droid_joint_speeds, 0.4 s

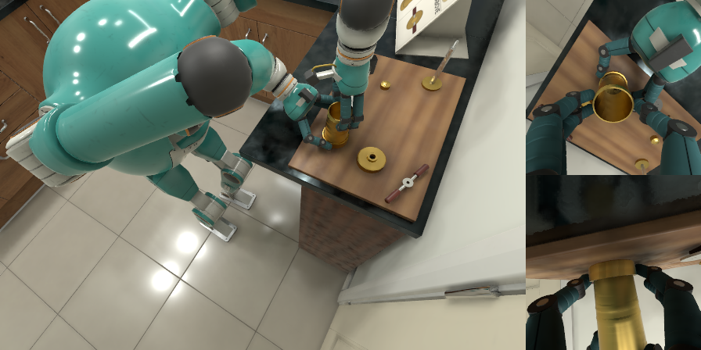R joints 149 6 -106 105 62 -88 56, 458 144 853, 84 -3 -54, 10 99 10, 65, tips 0 -38 145, 12 36 148, -12 52 147. L joints 126 69 -74 113 -72 94 -160, 462 145 932, 0 0 -100, -61 79 0, 52, tips 0 35 145, 12 -34 147, -12 -33 147. Torso joints 345. Base. Camera 552 -244 1407, -31 33 -89, 86 50 -11

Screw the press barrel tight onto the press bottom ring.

[0.01, 0.00, 0.00, 0.00, 0.00, 0.00, 0.00, 0.60, 0.000, 0.000, 0.000, 0.000, 0.000, 0.000, 0.000, 0.000, 0.000, 0.15, 0.03, -0.19, 0.01, 0.06, -0.11, 1.87, 0.49, 0.000, 0.014, 0.000, 0.000, -0.012, 0.000, 0.000, -0.013, 0.000, -0.002, 0.000, 0.000, 0.000]
